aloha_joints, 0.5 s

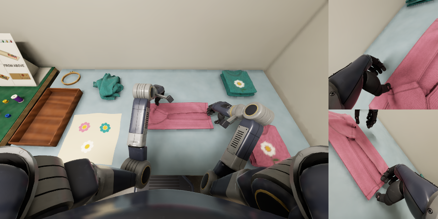R joints -20 6 48 116 25 -96 -47, 403 -259 64, 0 0 -100, 90 43 0, 38, tips 15 20 124, 21 73 125, 4 73 125, -13 74 121, -27 75 109. L joints -54 27 42 95 -11 -75 -12, 519 26 63, 4 0 -100, -94 33 -4, 38, tips 15 -20 124, 21 -73 125, 4 -73 125, -12 -73 122, -28 -75 109. Torso joints 583. Base. Head 0 58. Camera 102 -1 630, 53 0 -85, 0 -100 0
[-0.938, 0.465, 0.737, 1.652, -0.196, -1.314, -0.215, 0.40, 0.015, -0.020, 0.124, 0.021, -0.073, 0.125, 0.004, -0.073, 0.125, -0.012, -0.073, 0.122, -0.028, -0.075, 0.109, -0.345, 0.104, 0.844, 2.030, 0.440, -1.680, -0.816, 0.39, 0.015, 0.020, 0.124, 0.021, 0.073, 0.125, 0.004, 0.073, 0.125, -0.013, 0.074, 0.121, -0.027, 0.075, 0.109, 0.583, 0.000, 0.000, 0.000, -0.001, 1.012]

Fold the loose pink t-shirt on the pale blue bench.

[-0.883, 0.606, 0.692, 1.543, -0.101, -1.425, -0.478, 0.40, 0.015, -0.020, 0.124, 0.021, -0.073, 0.125, 0.004, -0.073, 0.125, -0.012, -0.074, 0.122, -0.028, -0.076, 0.109, -0.228, 0.220, 0.851, 1.950, 0.487, -1.881, -1.127, 0.39, 0.015, 0.020, 0.124, 0.021, 0.073, 0.125, 0.004, 0.074, 0.125, -0.013, 0.074, 0.121, -0.027, 0.076, 0.109, 0.583, 0.000, 0.000, 0.000, -0.002, 1.012]
